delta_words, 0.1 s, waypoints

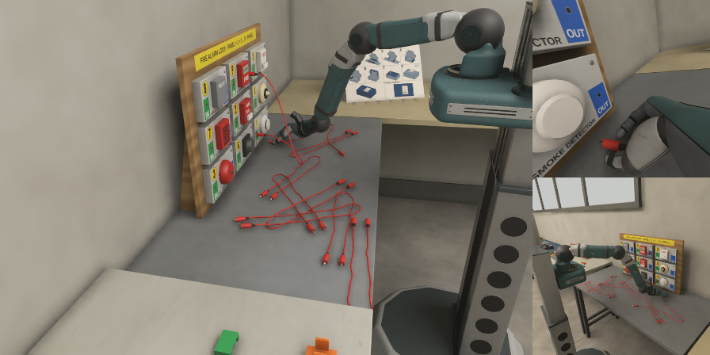R 11 630 1595, -81 58 3, 5 3 100, 14, tips 15 26 124, 16 66 125, 6 44 74. Base. Camera 1442, -2 45 89, 100 4 0

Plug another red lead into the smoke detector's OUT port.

R down 2 tipaway 0 close 6t500504500i500496500m500500500 B500500500
